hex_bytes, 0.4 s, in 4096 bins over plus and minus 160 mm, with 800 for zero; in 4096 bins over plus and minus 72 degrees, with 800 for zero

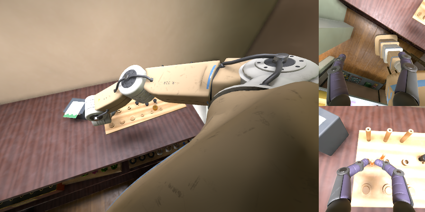R -297 607 410, -25 74 62, 93 0 38, 14, tips 0 -16 145, 0 14 145. L -460 188 -80, 0 100 0, 67 0 75, 126, tips 0 75 146, 0 -74 147. Base. Head -48 53. Camera 1467, 0 80 60, 100 0 0

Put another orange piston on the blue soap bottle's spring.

7FD80080F800800800E728008117FD8007F2800800800800800800800000800800800800800800800800800800800
